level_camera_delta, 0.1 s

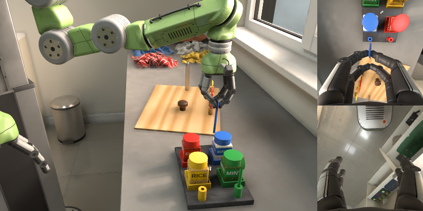R -317 371 410, 0 100 0, 76 0 65, 126, tips 18 -74 147, 18 74 147, -18 74 147, -18 -74 147. L 158 349 703, 0 100 0, -100 0 -8, 0, tips 18 6 146, 18 -9 146, -18 -5 145, -18 5 145. Base. Camera 508, -1 46 89, 100 2 0

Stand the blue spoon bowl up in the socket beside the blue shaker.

R500500500500500500500 L500501497t500476485i500536476m500533477r500467477 B500500500
